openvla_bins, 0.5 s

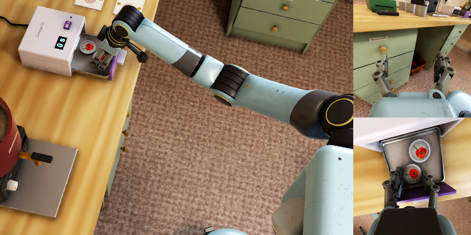R -228 -181 1414, -44 30 84, 36 -80 48, 45. L -154 617 1098, -68 -62 39, 73 -60 31, 104. Camera 1997, 12 -46 -88

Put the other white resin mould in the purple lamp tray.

128 128 128 128 128 128 142 128 128 128 128 128 128 255
